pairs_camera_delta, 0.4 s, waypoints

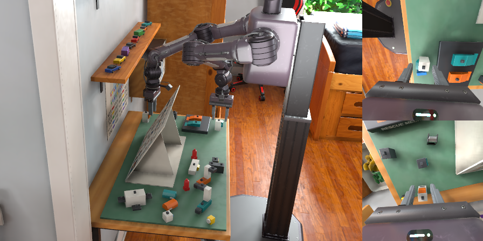R -145 -49 2055, -4 89 45, -26 42 -87, 40. L 191 -13 2018, -4 89 44, -97 -14 18, 51. Base. Camera 954, 4 -89 -45

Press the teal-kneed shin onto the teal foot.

R: position x=+0 y=+0 z=+0 rotation rx=+0.0 ry=-0.1 rz=-0.1 | L: position x=-1 y=+24 z=+12 rotation rx=-0.1 ry=+0.5 rz=+0.1 grip=-6 | base forward=+0 left=+0 turn_left=+0.0
